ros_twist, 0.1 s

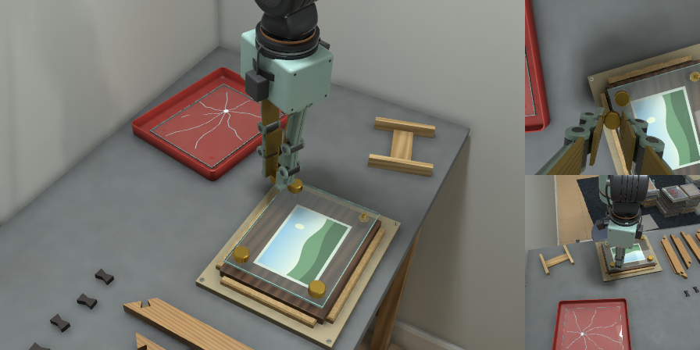R 807 -199 101, 1 0 -100, -91 41 -1, 25. Camera 456 507 808, 35 -65 -68, -87 -49 2

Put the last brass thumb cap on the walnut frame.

twist: {linear: {x: -0.172, y: -0.028, z: 0.001}, angular: {x: -0.04, y: -0.01, z: 1.43}}
gripper: {position: 0.000}
